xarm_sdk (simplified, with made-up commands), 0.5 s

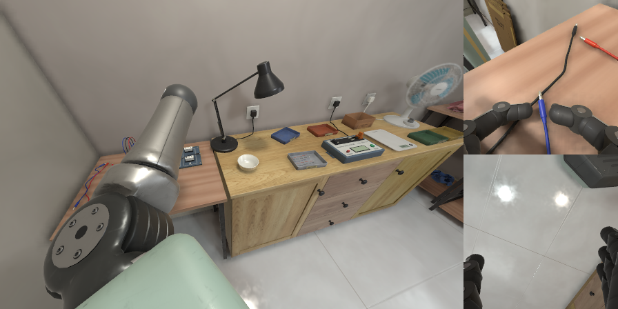R 322 -411 -5, 0 0 -100, 0 100 0, 126, tips 0 -75 145, 23 74 147, 0 74 147, -23 74 147. L 138 646 14, -73 -37 -57, -36 92 -14, 16, tips 0 18 129, 23 -102 129, 0 -16 130, -23 -103 129. Base. Head 45 38. Camera 114 62 551, 55 56 -62, 71 -71 0
right.set_servo_cartesian([322.4, -410.6, -5.1, 180.0, -0.1, -180.0])
right.set_gripper_position(850)
right.move_thumb(0.0, -75.3, 145.1)
right.move_index(23.0, 73.6, 146.7)
right.move_middle(0.0, 73.6, 146.7)
right.move_ring(-23.0, 73.6, 146.7)
left.set_servo_cartesian([137.9, 646.3, 13.6, -166.0, -54.1, -170.0])
left.set_gripper_position(107)
left.move_thumb(0.0, 17.7, 128.7)
left.move_index(23.0, -102.5, 129.4)
left.move_middle(0.0, -15.9, 130.4)
left.move_ring(-23.0, -102.8, 128.9)
base.move(0.0, 0.0, 0.0)
head.move(45.0, 38.1)

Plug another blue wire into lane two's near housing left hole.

right.set_servo_cartesian([322.5, -410.9, -5.3, 180.0, -0.1, -180.0])
left.set_servo_cartesian([132.4, 642.8, -0.4, -166.1, -54.0, -170.1])
left.set_gripper_position(98)
left.move_thumb(0.0, 16.7, 129.2)
left.move_index(23.0, -102.9, 129.3)
left.move_middle(0.0, -14.8, 130.4)
left.move_ring(-23.0, -102.3, 129.2)
